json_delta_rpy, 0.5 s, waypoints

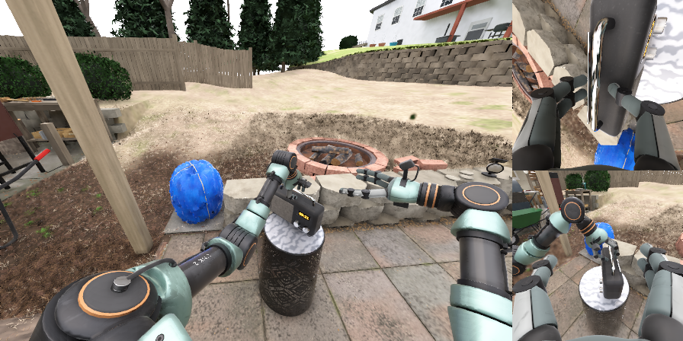R 661 116 826, 9 97 -21, 100 -9 0, 121, tips 0 -70 145, 12 68 147, -12 68 147. L 733 324 652, 53 -6 -85, -84 9 -53, 30, tips 0 24 146, 12 -23 147, -12 -23 147. Head 40 28. Camera 124 59 1107, 67 57 -47, 64 -77 0

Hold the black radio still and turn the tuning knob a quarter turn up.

{"right": {"position": {"x": -0.5, "y": -0.1, "z": -0.6}, "rotation": {"roll": -0.7, "pitch": -0.1, "yaw": -0.6}, "thumb": {"thumb_x": 0.0, "thumb_y": -0.3, "thumb_z": 0.5}, "index": {"index_x": 0.0, "index_y": 0.4, "index_z": -0.1}, "middle": {"middle_x": 0.0, "middle_y": 0.4, "middle_z": -0.1}}, "left": {"position": {"x": 1.5, "y": 0.3, "z": -2.1}, "rotation": {"roll": 0.0, "pitch": -0.2, "yaw": -0.3}, "grip": 0.14, "thumb": {"thumb_x": 0.0, "thumb_y": -6.5, "thumb_z": 0.0}, "index": {"index_x": 0.0, "index_y": 7.1, "index_z": 0.1}, "middle": {"middle_x": 0.0, "middle_y": 7.5, "middle_z": 0.0}}}
